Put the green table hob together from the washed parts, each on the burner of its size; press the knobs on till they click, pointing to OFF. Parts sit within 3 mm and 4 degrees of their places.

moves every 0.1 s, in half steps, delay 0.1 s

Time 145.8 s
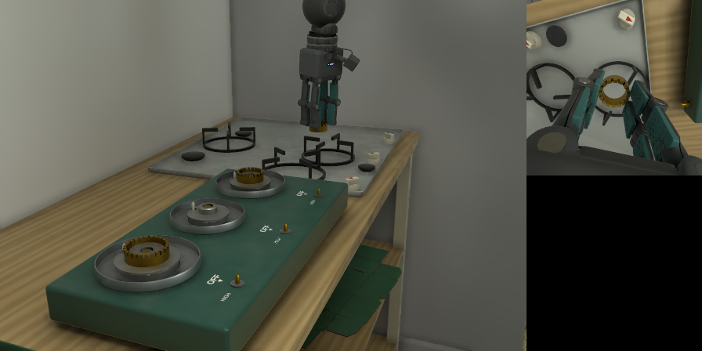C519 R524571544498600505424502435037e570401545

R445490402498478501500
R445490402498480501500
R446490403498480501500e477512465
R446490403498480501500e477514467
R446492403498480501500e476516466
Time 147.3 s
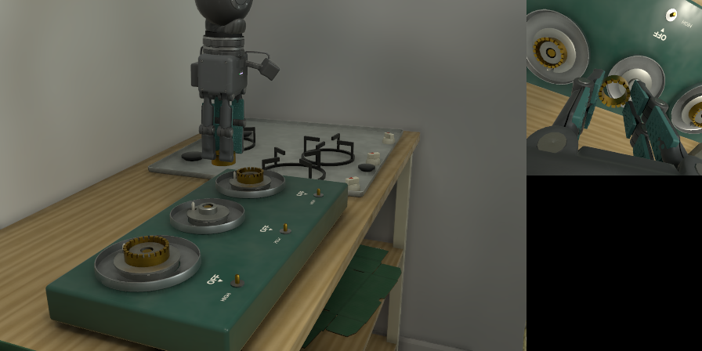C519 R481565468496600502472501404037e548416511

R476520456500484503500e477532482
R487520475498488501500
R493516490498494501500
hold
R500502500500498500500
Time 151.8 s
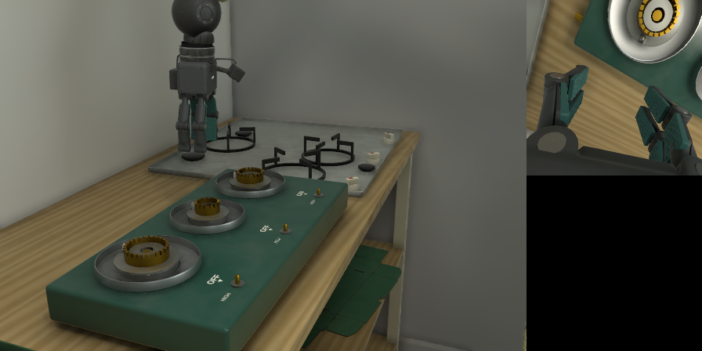C519 R465572508497600501486501401074e544429543

R478510607
R478510607502500499500e509530565
R479510606e510530562
R480510607e512530558
R480510607e512532555
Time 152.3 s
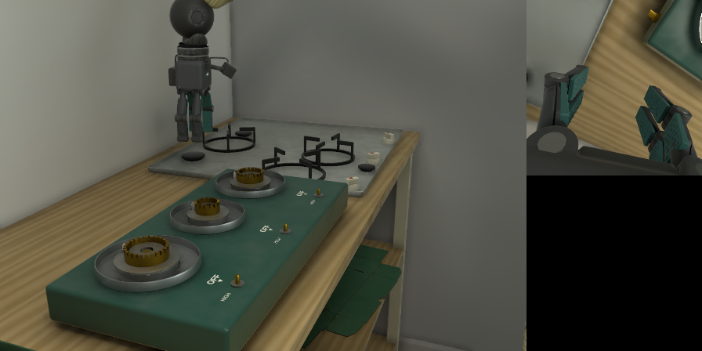C519 R460575538498600501486500401074e547438562

R482510606502500499500e511536554
R479508606
R480510607
R481512604499502498500
R482514596
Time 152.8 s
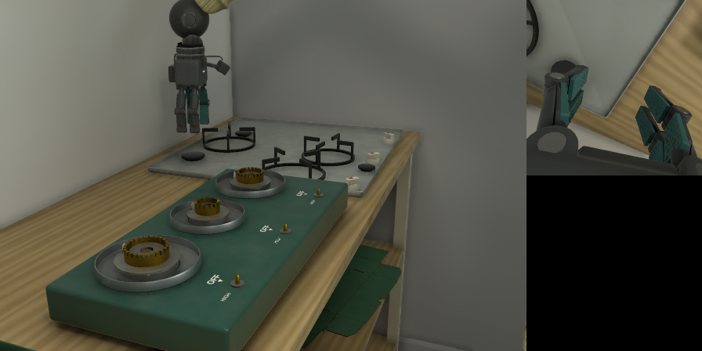C519 R454578567499600501487501401074e550447577

R484520585502500499500e503546532
R488526565
R492528545
R497522524
R499514508
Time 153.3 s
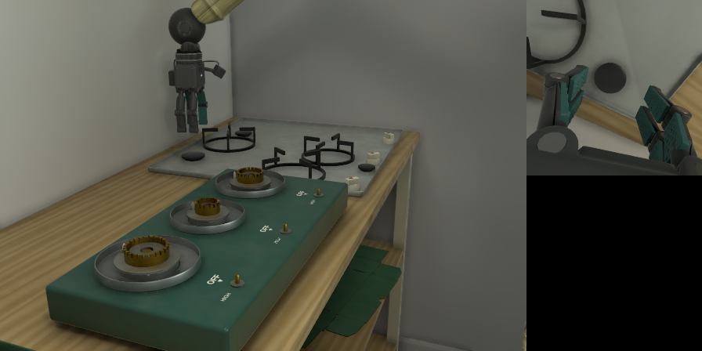C519 R451583587501600500486500401074e550459585

R500508500
R499502498500500500500
hold
hold
hold
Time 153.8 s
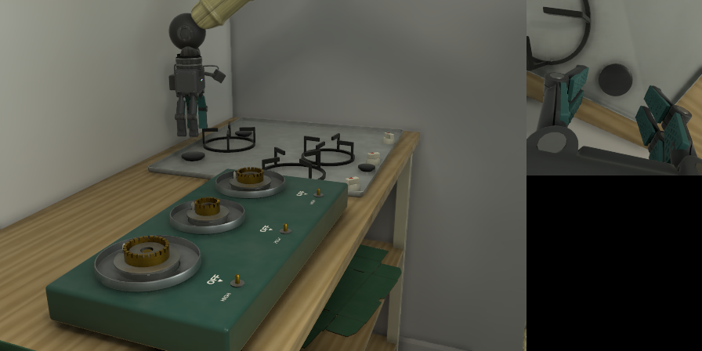C519 R450586589500600500486500401074e550461585

hold
R500498497
R499498496
hold
hold
hold
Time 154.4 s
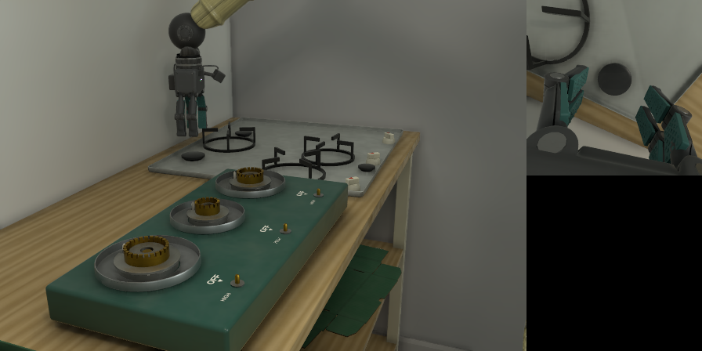C519 R450586589500600500486500401074e550461585

R499522498
R499546498
R498552497
R498544497
R500532497
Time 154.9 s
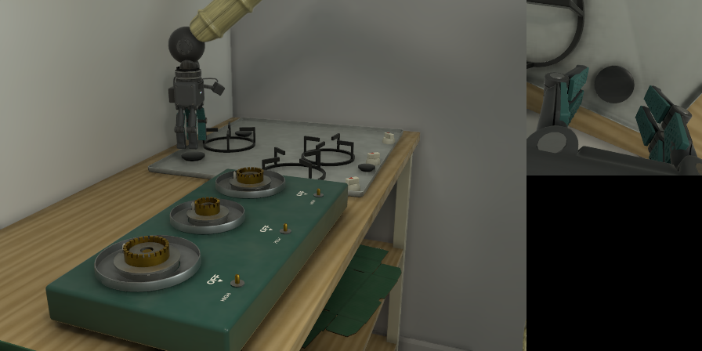C519 R449595588501600500486500401074e547466584

R502524499
R500518500
R502516499
R502508499
R502502499
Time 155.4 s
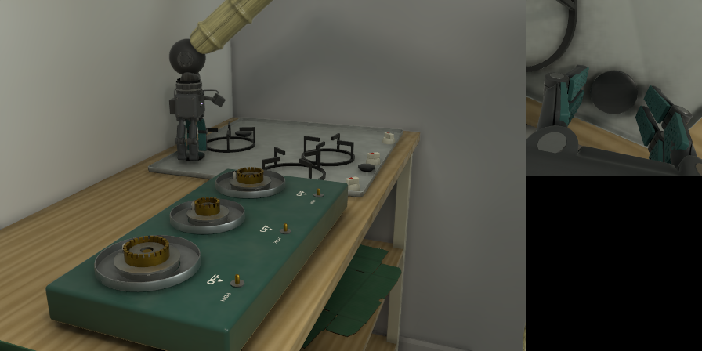C519 R450601588500600500486500401074e545471583

R500498497500500500474
hold
hold
R500500500
hold
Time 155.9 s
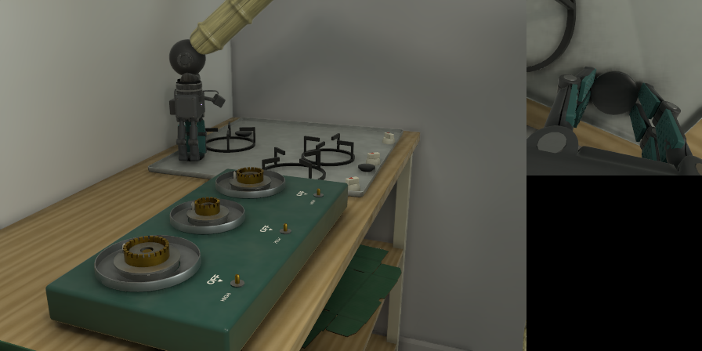C519 R450601588500600500486500401058e545471583

hold
R500488500
R502474499e509486509
R501454494
R501438487
R501428463500496500500
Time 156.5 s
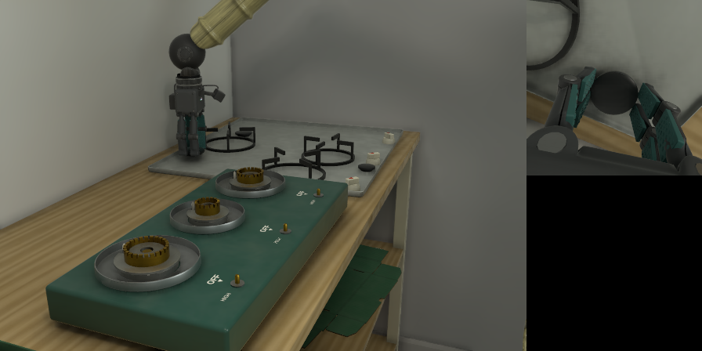C519 R450598588501600500486500401058e547468584

R503430439502492499500
R506442415502490499500
R506456398500488500500e497454468
R506468388499484498500e492464464
R506478388499484498500e487470458
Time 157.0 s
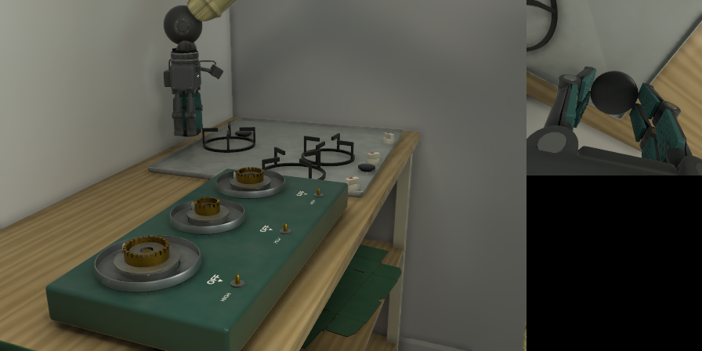C519 R451581570500600501493501400058e548453578

R505484386500484500500e485474454
R507484385500484500500
R508482387499486498500
R508486387497486500500
R507488385498484501500e484484450
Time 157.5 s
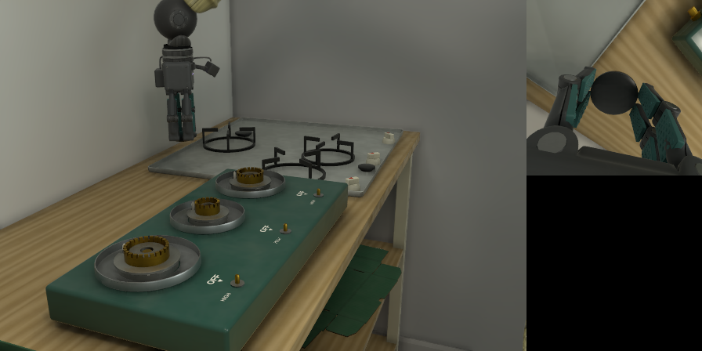C519 R452576540501600501508501400058e544445564

R506486388500484500500e485486447
R508484387500484500500e485488444
R508484387500484500500
R506484388500484500500
R506486388497486500500
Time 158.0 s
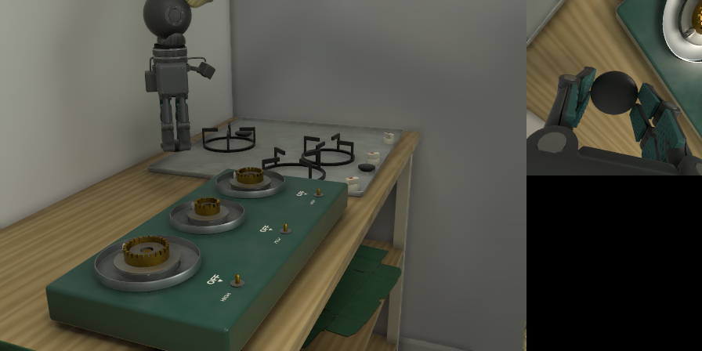C519 R454573509500600501523501403058e539441549

R508488387497486500500e485498444
R508486387500484500500e485500442
R507486389500484500500
R507486389500484500500
R508484387498484501500
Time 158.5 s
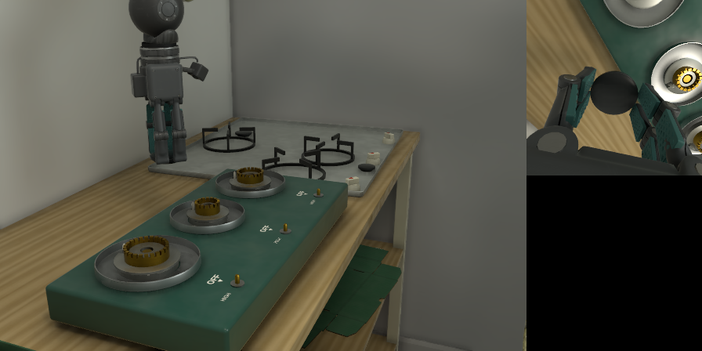C519 R455570481501600501536501407058e535440531

R508486387500486500500e489508437
R508486387500486500500
R507486389500484500500
R507486389498484501500
R507488389498484501500e492518434
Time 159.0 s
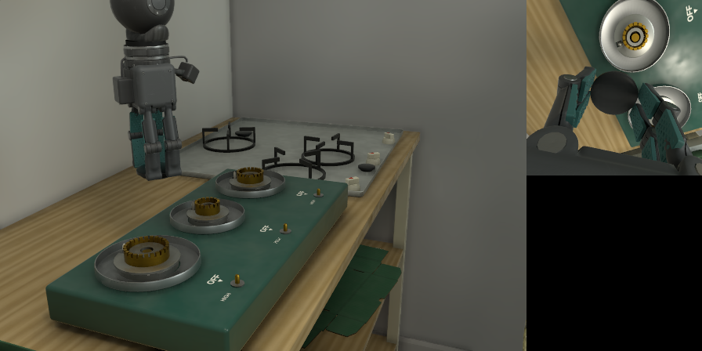C519 R457566447501600501550501414058e532441512

R506494398500484500500e493522439
R506500408500486500500e494524443
R505508428498488501500e495524455
R506516447498488501500
R502518472498490501500
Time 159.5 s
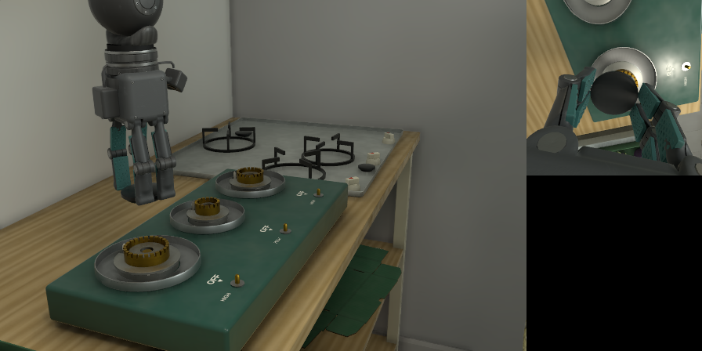C519 R458566421501600501562501421058e530447496

R500516490500494500500
R500510497
hold
hold
hold
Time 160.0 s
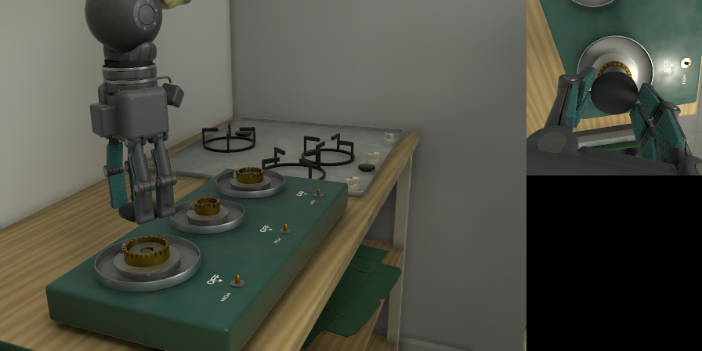C519 R458569417500600501566501425058e530451492

hold
hold
R501498502
R502500503
hold
hold
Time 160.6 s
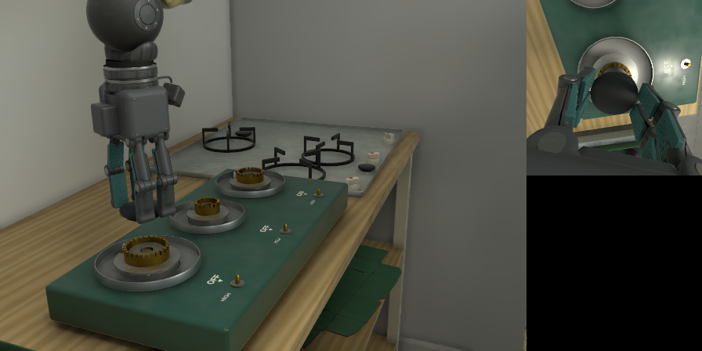C519 R459569417500600501566501425058e530450493

R500498500
hold
R500510500
R500532497
R500546497
R499540498
R500530500
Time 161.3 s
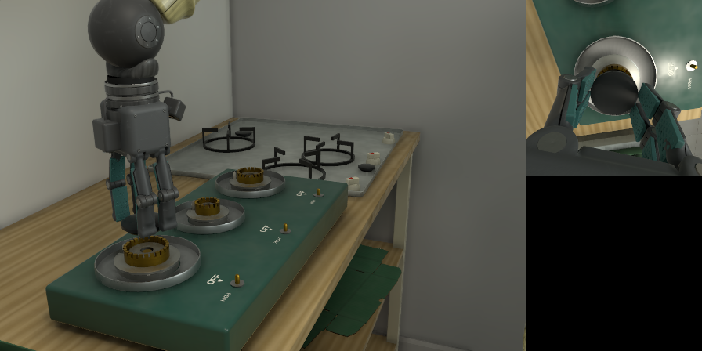C519 R459575417500600501566501425058e528454491

R501522502
R501516502
R502512499
R502508499
hold
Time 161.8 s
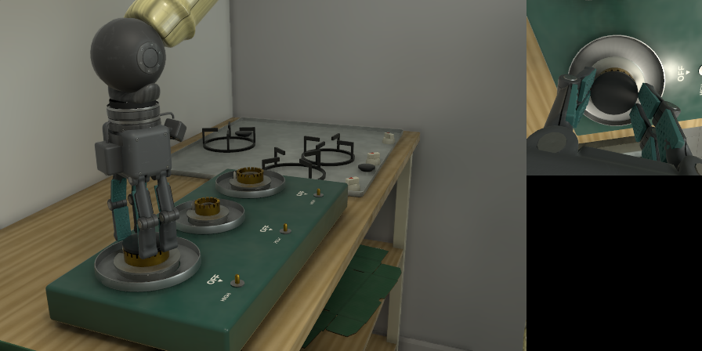C519 R458581417500600501566501425058e527458490

hold
R500502500500500500511
hold
hold
hold
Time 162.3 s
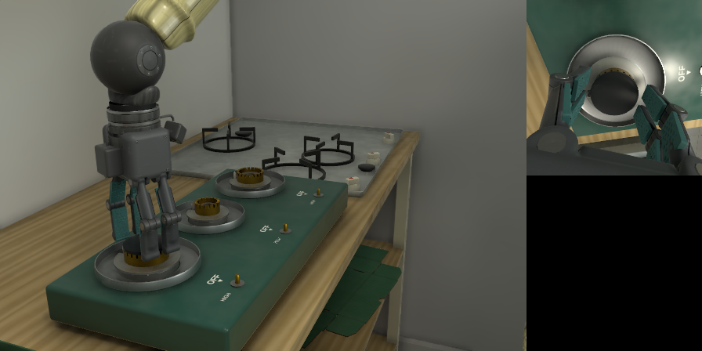C519 R458582417501600501566500425069e527458490

hold
hold
R500488500
R501476502
R503458508e506474518
R502448520500500500495
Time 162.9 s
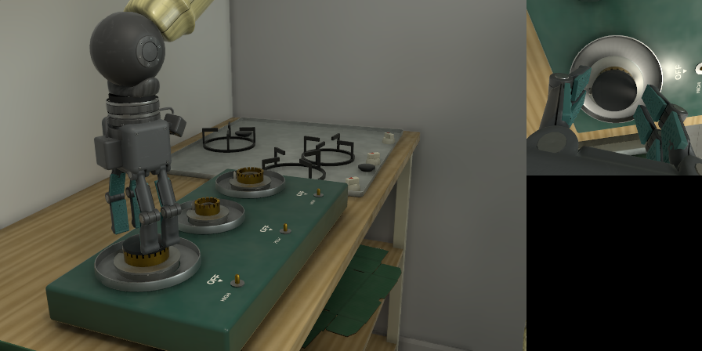C519 R458579417500600501566500425069e528456491

R502450550
R507464576500498500500
R507476596500496500500e510462579
R508490605e510472586
R509500609499496498500e510478583
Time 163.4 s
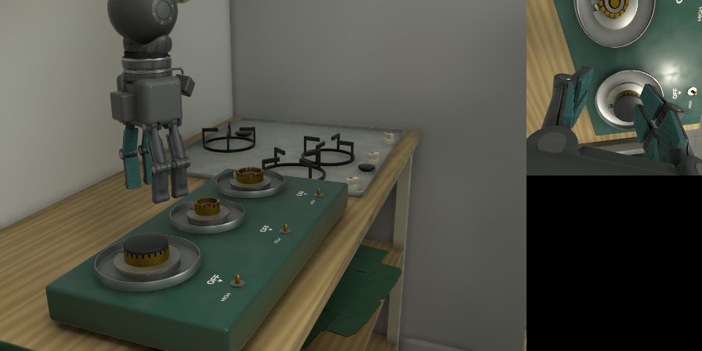C519 R460568436500600501567501426064e531445505

R509504609500496500500e512480582
R509504609502496499500e512484582
R509506609502496499500e514488578
R509508609500496500500e517490579
R510506608500496500500e520492579
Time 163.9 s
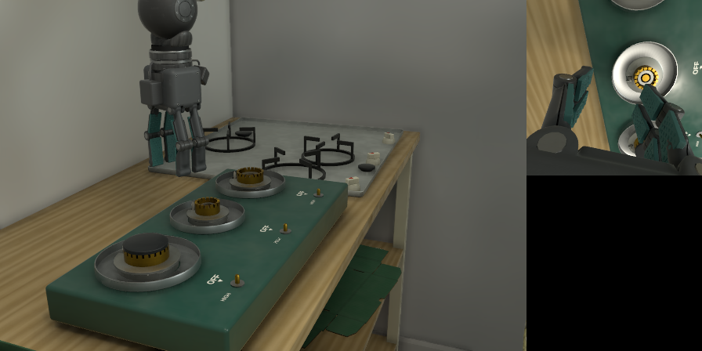C519 R463570466500600500570500428064e534440527

R509504609502496499500e520494577
R509504609502496499500e522496575
R509506609502496499500e524498576
R509508609500496500500e526502575
R509508609500496500500e528502574
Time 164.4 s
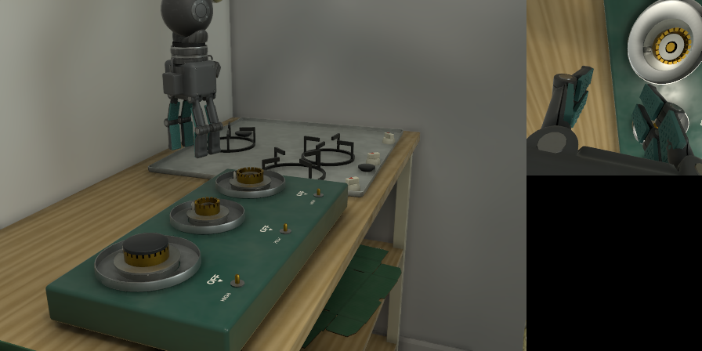C519 R466571496500600500572500431064e541438549

R509506609502496499500e529504572
R509504606502496499500e531506571
R510506608500496500500e533510570
R509506609500496500500e536508568
R509506609e535512566
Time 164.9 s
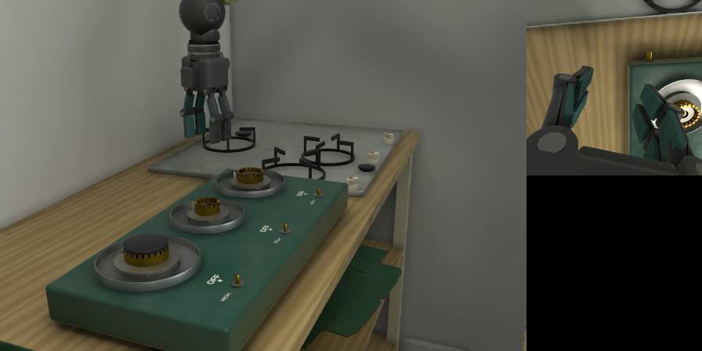C519 R468573522500600500575500434064e549440570

R508506607503496500500e536514565
R509506609
R512506610500496500500
R510504608500496500500
R509506609502496499500e538522557
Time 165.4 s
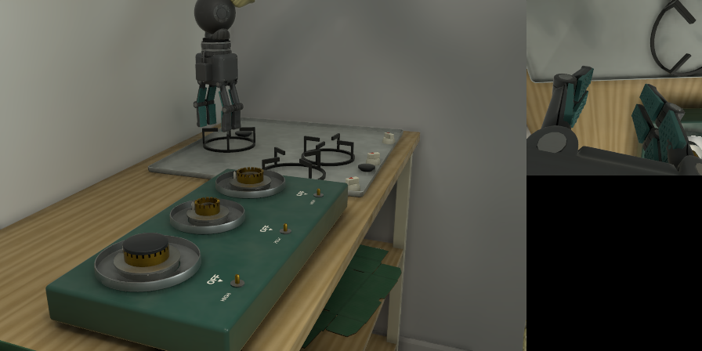C519 R471575555500600500577500437064e560444587

R509506609502496499500e538524554
R510506608500496500500e538524549
R510506608501496502500e536524548
R509506609503496500500e534526544
R510506608502496499500e532530541
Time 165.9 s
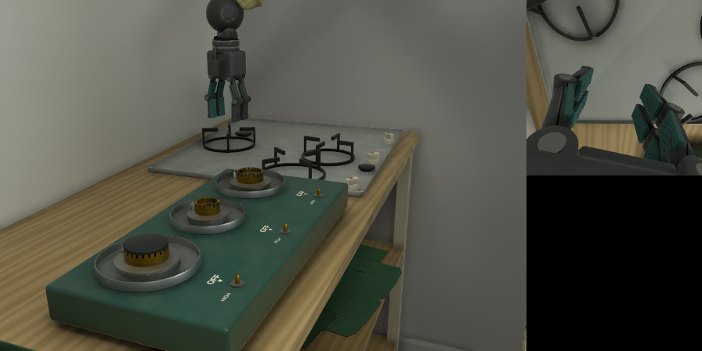C519 R473576582500600500580500440064e571450602

R510506608
R509504609501498502500
R510504608501496502500
R511506605502496499500e522532528
R509506599502496499500e520534525
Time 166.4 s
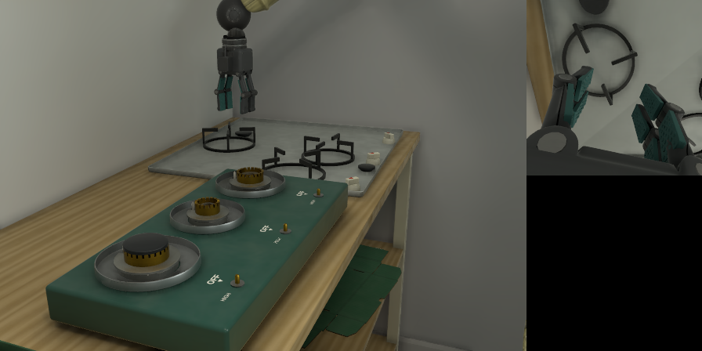C519 R477578615500600499582499443064e579458612

R509506592503496500500e515530521
R506506581501496502500
R507508569500496500500
R507514559502496499500
R505516548503496500500
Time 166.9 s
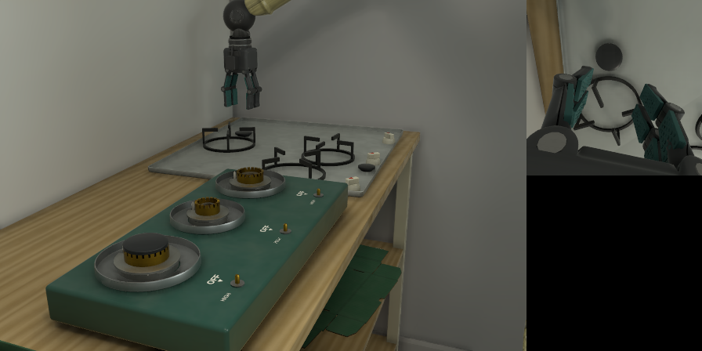C519 R478580638501600499584499446064e583467617

R503518535501496502500
R503518522
R501516509
R498510501
R499504498502498499500
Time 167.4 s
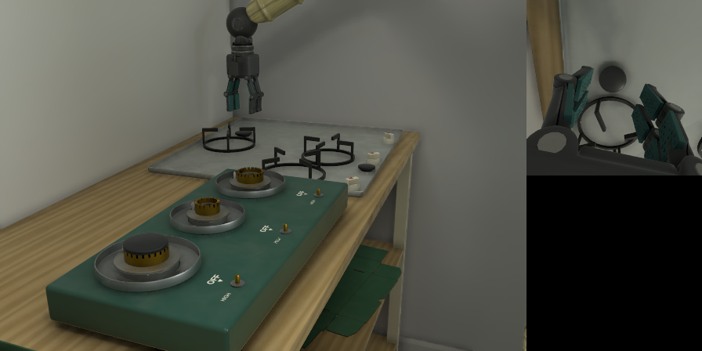C519 R479586645500600500585499448064e582472618

R502500499
hold
hold
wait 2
R499498496
hold
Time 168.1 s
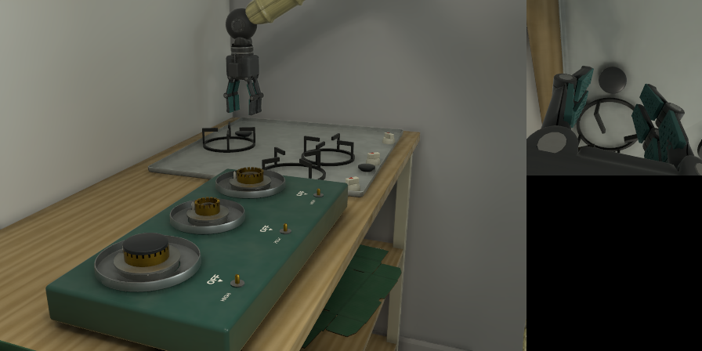C519 R479586645501600500586499449064e582472618

R499498496
hold
hold
hold
R500522497
R499544496
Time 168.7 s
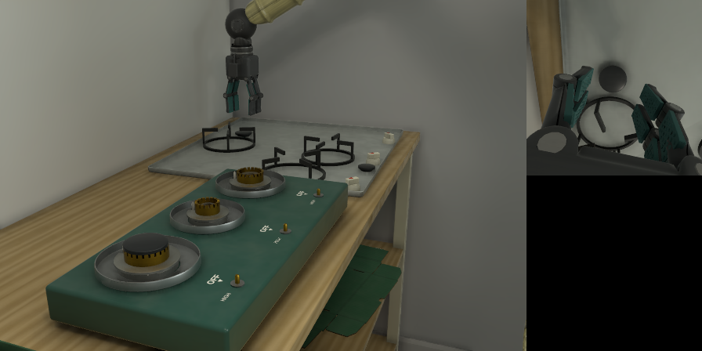C519 R479586645501600500586499449064e581472618

R498550497e492530499
R499542498
R502534499
R500524497
R500518497
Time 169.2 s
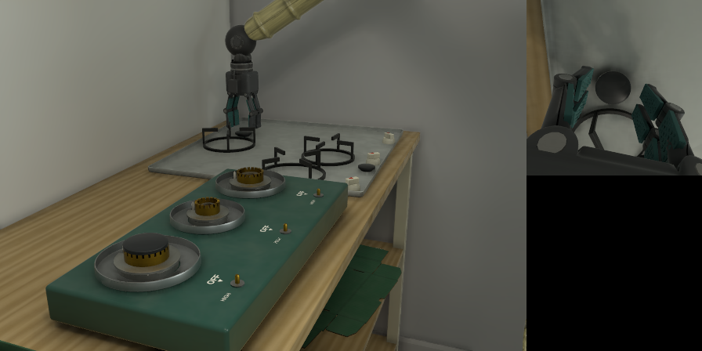C519 R479598645501600500586499449064e578479617

R500514497
hold
R500502500
R499500498501500502475
hold
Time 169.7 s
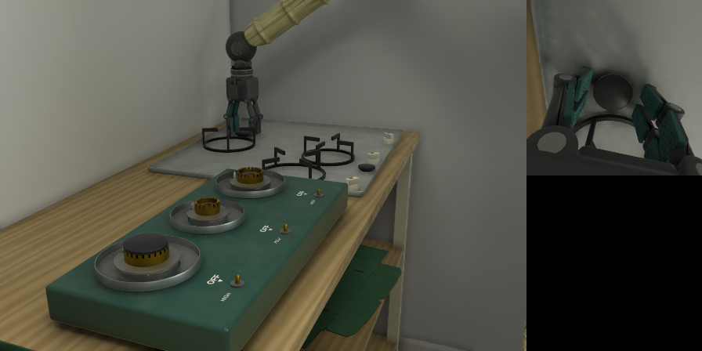C519 R479601645501600500586499449064e577480617

R502498499500500500500
R502498499
hold
hold
R500486497
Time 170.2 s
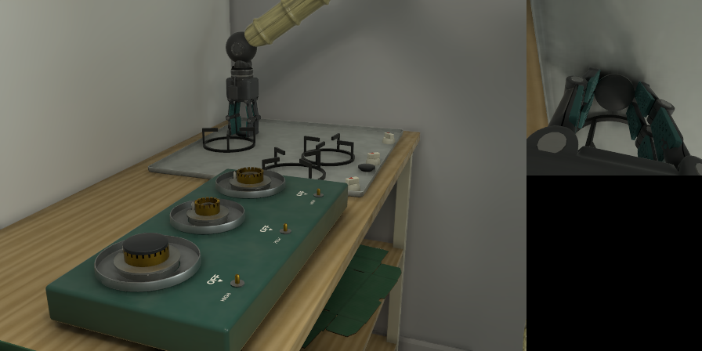C519 R478602644501600500586500449048e577480617

R500472497
R500454497
R501440494
R502426482
R504418460e526450506
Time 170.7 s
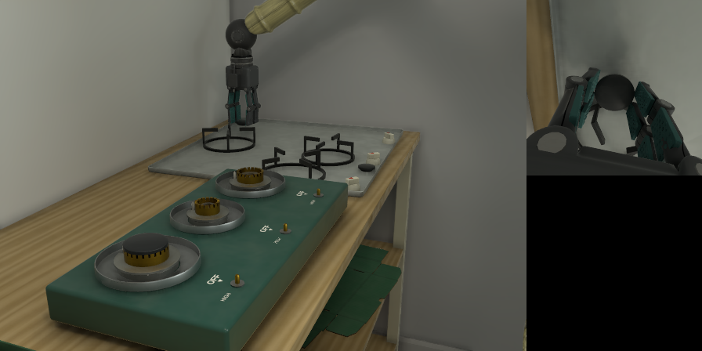C519 R478593644500600500586500449048e579475617

R506426432500502500500
R507440409499504498500
R506458398
R506470391499502498500e504454485
R509480388500504500500e500462486
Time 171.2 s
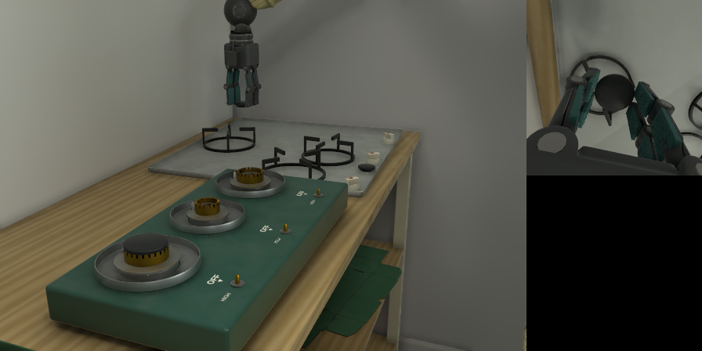C519 R480575623501600501585500447048e585460616

R509484388
R509486388497502500500
R509488388499502498500e484468474
R509488388500502500500
R509488388500504500500
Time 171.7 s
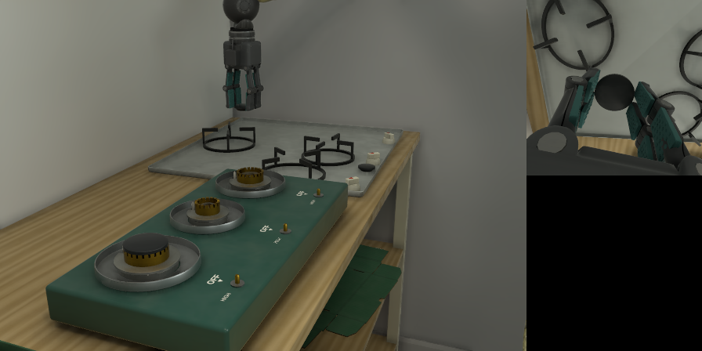C519 R483572593500600501583500445048e582449611

R509486388e475468464
R509486388497502500500
R510488390497502500500
R510488390499504498500e469470453
R509486388e468472452
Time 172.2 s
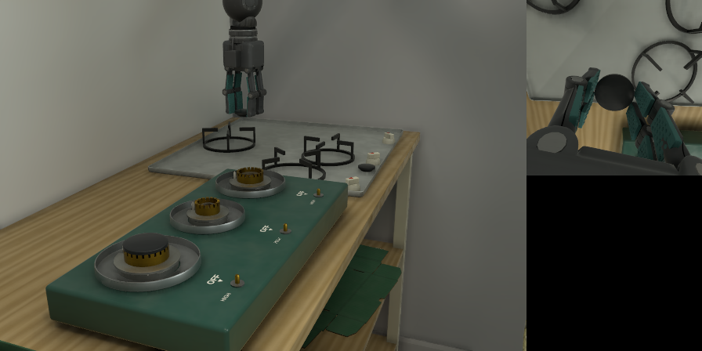C519 R485569566500600501582500443048e575440600

R509486388500502500500e469472449
R507486389498502501500
R510488390497502500500
R510488390499502498500e467476440
R510488390500504500500e466478438
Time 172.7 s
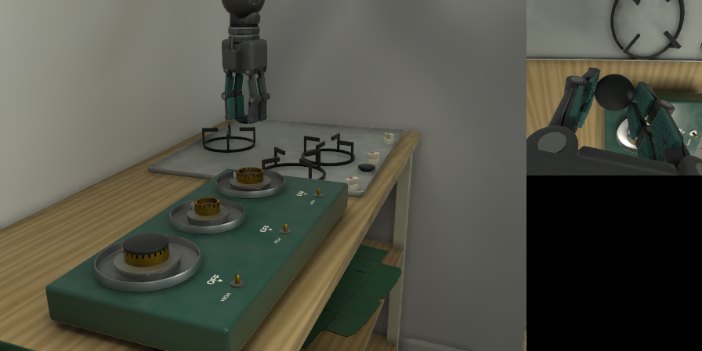C519 R487566533501600501580500440048e566432584

R510488390e468478434
R510488393500502500500e469480432
R509494398
R507500409497504500500
R508510428
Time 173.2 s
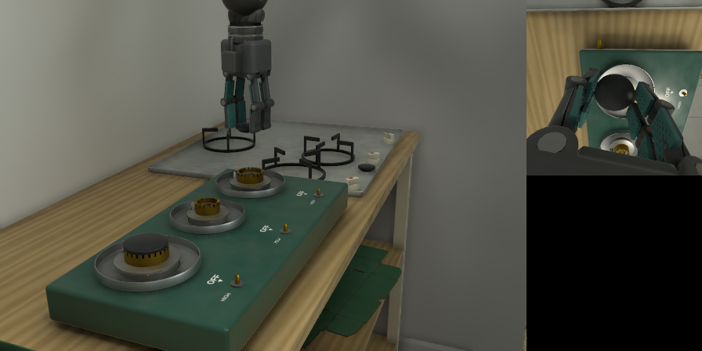C519 R489564505501600502578500438048e556426566

R506518449
R504520470500502500500e482510478
R500516490
R500508497
hold
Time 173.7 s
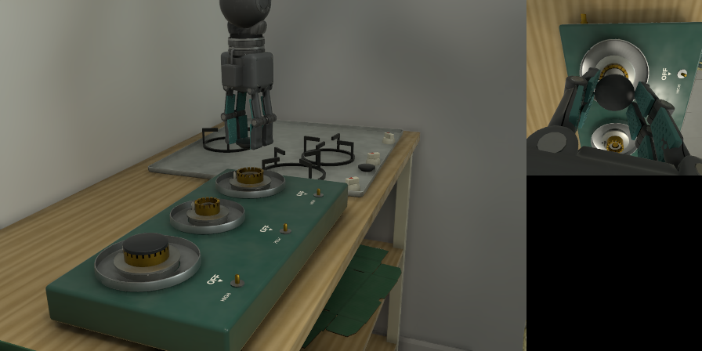C519 R490568495501600501577500436048e551427556

hold
hold
hold
hold
R501500502
R501500502
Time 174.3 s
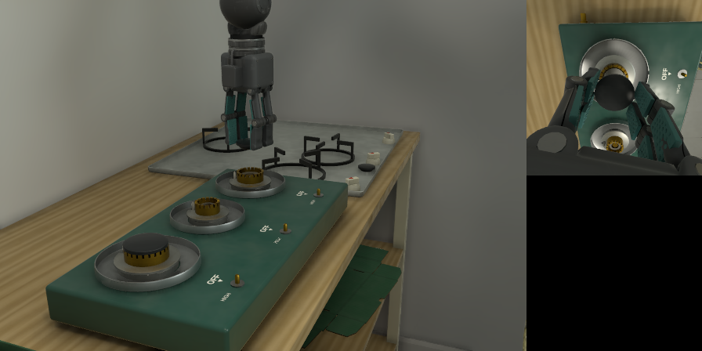C519 R490568495501600501577500436048e551427556

R501500502
hold
hold
hold
R499522498
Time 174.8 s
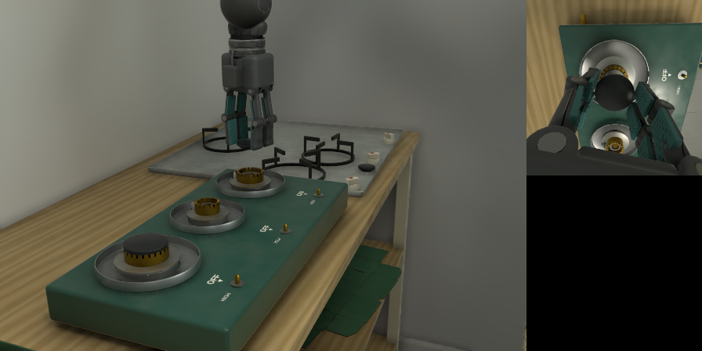C519 R490568495501600501577500436048e551427557

R499544498
R499548498
R499536498
R499526498
R500520500
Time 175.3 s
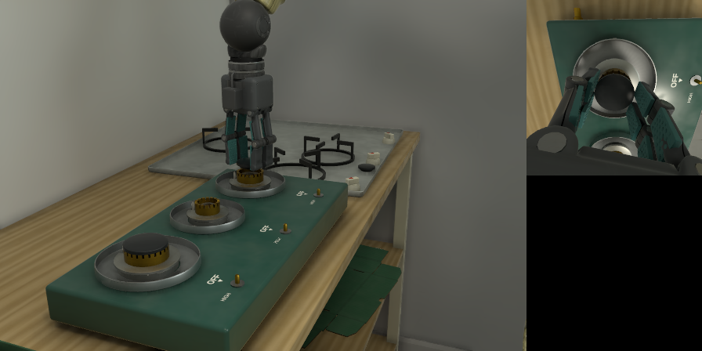C519 R490578495501600501577500436048e546432554

R500516500e494512502
R500510500
hold
hold
R502502499500500500511
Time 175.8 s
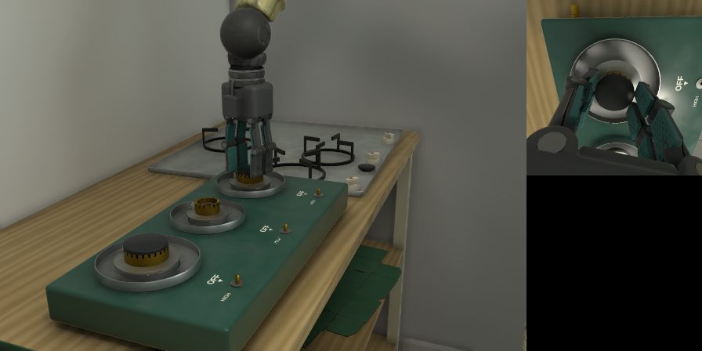C519 R490581495501600501577500436048e545434554

hold
hold
hold
hold
hold
R500490500
